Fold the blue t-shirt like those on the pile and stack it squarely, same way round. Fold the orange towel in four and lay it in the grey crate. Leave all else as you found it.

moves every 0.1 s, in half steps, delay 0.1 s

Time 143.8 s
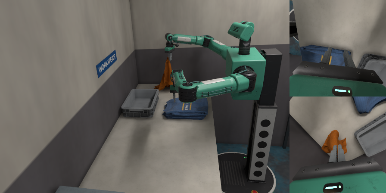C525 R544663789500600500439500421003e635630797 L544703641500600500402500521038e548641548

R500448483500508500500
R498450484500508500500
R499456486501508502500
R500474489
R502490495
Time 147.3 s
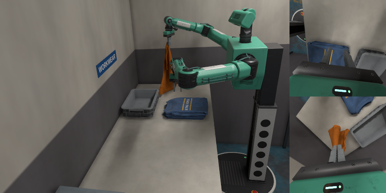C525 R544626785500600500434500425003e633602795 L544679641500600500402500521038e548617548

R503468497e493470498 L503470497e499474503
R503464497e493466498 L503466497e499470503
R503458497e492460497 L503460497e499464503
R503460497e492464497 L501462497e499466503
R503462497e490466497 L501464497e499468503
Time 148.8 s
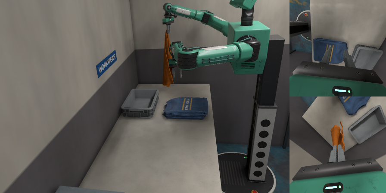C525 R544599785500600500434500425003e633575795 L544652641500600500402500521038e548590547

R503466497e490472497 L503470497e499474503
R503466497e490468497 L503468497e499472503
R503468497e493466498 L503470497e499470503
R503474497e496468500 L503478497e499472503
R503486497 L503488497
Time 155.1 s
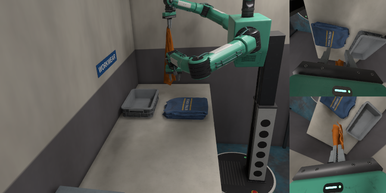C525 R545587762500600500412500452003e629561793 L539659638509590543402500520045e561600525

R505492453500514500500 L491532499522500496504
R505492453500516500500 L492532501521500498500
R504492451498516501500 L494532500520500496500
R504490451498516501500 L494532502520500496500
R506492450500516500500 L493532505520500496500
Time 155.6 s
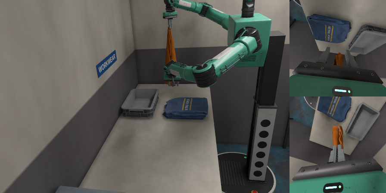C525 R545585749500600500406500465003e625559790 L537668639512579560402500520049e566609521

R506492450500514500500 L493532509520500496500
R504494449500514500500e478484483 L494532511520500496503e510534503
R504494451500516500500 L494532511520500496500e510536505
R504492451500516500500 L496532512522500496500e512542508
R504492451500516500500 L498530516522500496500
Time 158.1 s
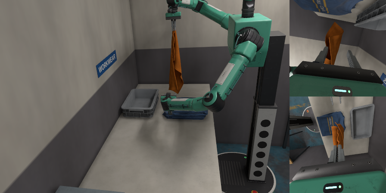C525 R547582705500600500402500520003e608547774 L531694657520514597402500520061e583655540

hold
R505498502
hold
R503498501
hold
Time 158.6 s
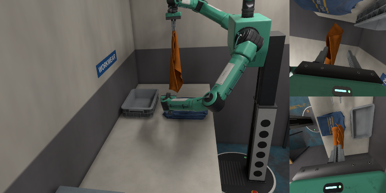C525 R547582705500600500402500520003e608547774 L531694657520514597402500520061e583654540

hold
hold
B500504500
B501513500
B501524500
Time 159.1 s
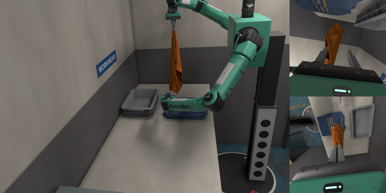C525 R547583703500600499402500520003e607547772 L531694655520514597402499520061e582655538

L501500491502500499500 B501534500
B502543500
B503552500
B502558500
B502562500
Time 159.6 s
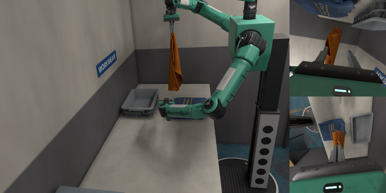C525 R540582679500600500402500520003e601547747 L525694631520514597402500520061e576655514

B503564500
B503566500
B503566500
B503563500
R504498499 B503558500
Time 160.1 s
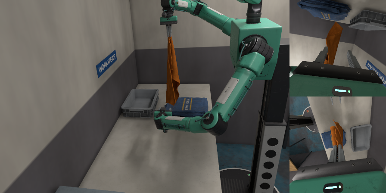C525 R531582644500600500402500520003e593547713 L516694596520513597402500520061e567655480

B502553500
B502546500
B501537500
B501526500
B501516500
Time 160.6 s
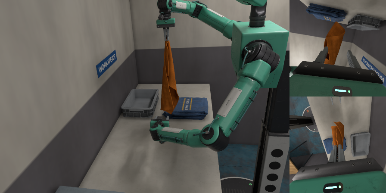C525 R526582621500600500402500520003e587547691 L510694573520513597402500520061e562655457

hold
hold
hold
hold
hold
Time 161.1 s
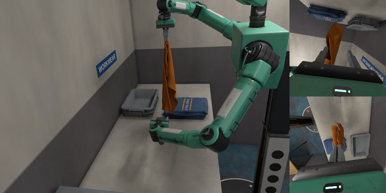C525 R526583621500600500402500520003e587547690 L510694573520514597402500520061e561655456

hold
hold
hold
hold
hold
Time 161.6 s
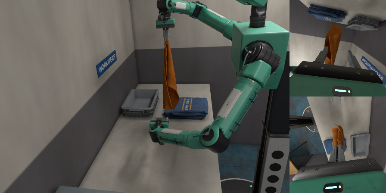C525 R526582620500600500402500520003e587547689 L510694572520514597402500520061e561655456

hold
hold
hold
hold
hold
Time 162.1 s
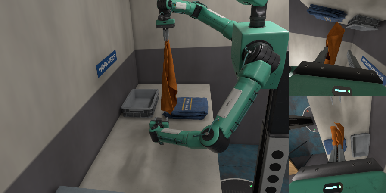C525 R526582620500600500402500520003e587547689 L510694572520513597402500520061e561655456

hold
hold
hold
hold
hold
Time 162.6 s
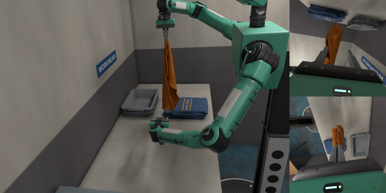C525 R526582620500600500402500520003e587547690 L510694573520514597402500520061e561655456

hold
hold
hold
hold
hold
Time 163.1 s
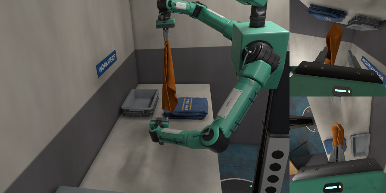C525 R526582620500600500402500520003e587547690 L510694573520514597402500520061e561655456

hold
hold
hold
hold
hold
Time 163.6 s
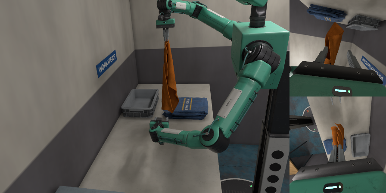C525 R526582620500600500402500520003e587547689 L510694573520514597402500520061e561655456

hold
hold
hold
hold
L520498501500494500497
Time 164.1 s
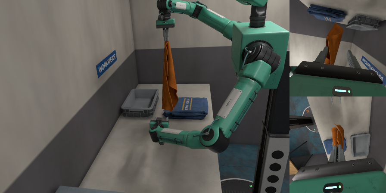C525 R526582620500600500402500520003e587547689 L510694573520514597402500520061e561655456

L536498505500490500500
L543498507503488501500
L544498509503486501500
L544500509500486500500
L541500512500486500500e528508485
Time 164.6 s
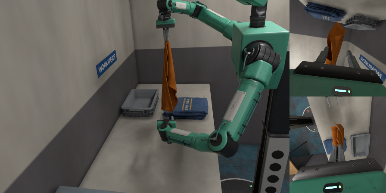C525 R526582620500600500402500520003e587547689 L521694575507513599400500507058e571658449

L540500514502486499500e528512489
L538500515502484499496e531516492
L537500518500484500500e533518496
L535500518501484502500e532518500
L532500522503482501500e533520507
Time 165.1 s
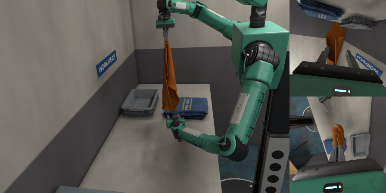C525 R526582620500600500402500520003e587547689 L530694579493512599400499493054e579662447

L528502523502482499497
L523502525502482499500
L519500527502482499500
L515502528500484500500
L514502529501484502496
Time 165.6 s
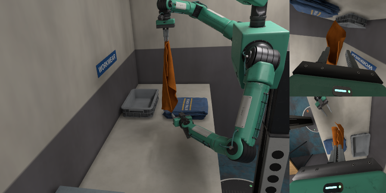C525 R526582620500600500402500520003e587547689 L536695586477511597403500477051e588668451

L508502531501486502500
L503502535500488500500
L496502538500488500500
L494504539500490500496
L493502537500490500500
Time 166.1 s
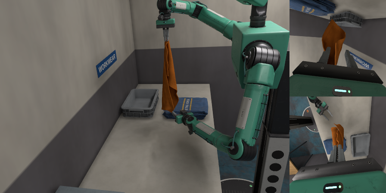C525 R526582621500600500402500520003e587547689 L535696596466511593406500465043e592674460

L490502536500490500500
L490504536500492500500
L492502533
L490502530500498500500
L489500528
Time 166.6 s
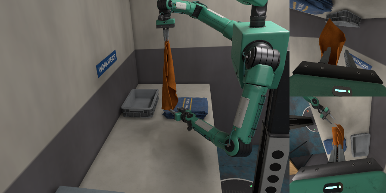C525 R526582621500600500402500520003e587547689 L532697606460510591408500460043e591677471

L489502526
L489502526
L490502523
L491500521
L495500510
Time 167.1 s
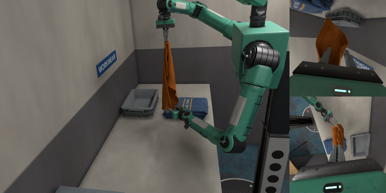C525 R526582621500600500402500520003e587547689 L529698613460510591408500460043e588678478

L499498503
hold
hold
hold
hold
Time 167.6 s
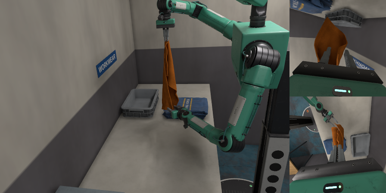C525 R526582621500600500402500520003e587547689 L529698613460511591408500460043e588678479

L503498497
hold
L501498497
L501498497
hold
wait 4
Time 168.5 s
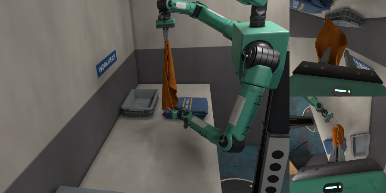C525 R526582621500600500402500520003e587547689 L529698613460511591408500460043e588678478

hold
hold
hold
hold
hold
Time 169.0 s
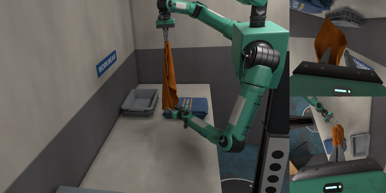C525 R526582621500600500402500520003e587547689 L529698613460511591408500460043e588678478

hold
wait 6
L501498497500500500460
L501498497500500500460
L502498499500500500470
hold
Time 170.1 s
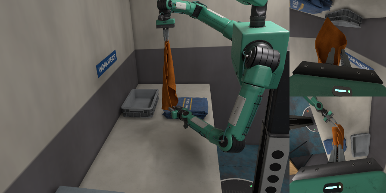C525 R526582621500600500402500520003e587547689 L528698613460511591408500460003e588678478

hold
hold
hold
hold
hold
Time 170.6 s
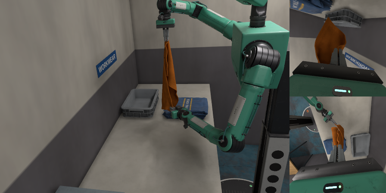C525 R526582621500600500402500520003e587547689 L529698613460511591408500460003e588678478

hold
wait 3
R501500502500494500500 L497492482496506500500
R500502506500486500500 L492486464493512498500
R498504507500482500500 L487486456490514497500
R498506507500482500500 L487484456490514497500
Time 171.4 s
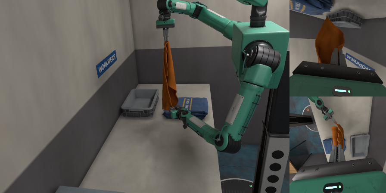C525 R526583622500600500401500513003e587548690 L527696609465514593406499465003e575670469

R499504509501482502500 L487482456490516497500
R500504511501480502500 L490480457489518498500
R500504511500478500500 L489478455489518498500
R500506511500478500500 L486478454488518496500
R497508510500478500500 L486476454488518496500
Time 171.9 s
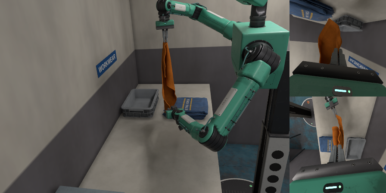C525 R524585625500600500400500494003e587551692 L523692597479525595402499479003e555649457

R497508510500478500500 L486474454488518496500
R498508511500476500500 L486474454488518496500
R500508511500476500500 L484472455487516499500
R498508511500478500500 L484468455483514500500
R498508511501480502500 L484466455481512501500
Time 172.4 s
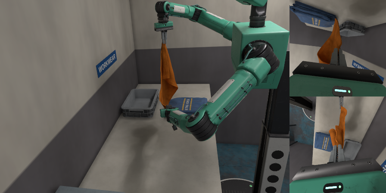C525 R523588628500600500404500472003e587555694 L519685584494537593400499494003e542625449

R497508510501482502500 L481466456481510501500
R497510510500482500500 L481464456481510501500
R495510510500480500500e498506501 L480462454479510502500
R495510510500480500500 L481460456479512502500e483416496
R497510510500480500500 L481458458478512500500
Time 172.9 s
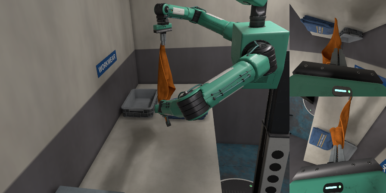C525 R521591631500600500411500455003e588557695 L513676572502553584400498504003e535599446

R497512510500480500500 L481458458478510500500
R495512510501482502500 L480456459479510502500
R495512510501482502500 L480456459481512501500
R497512510500480500500 L480454460481512501500
R495512509500480500500 L483454462479510502500e502462499
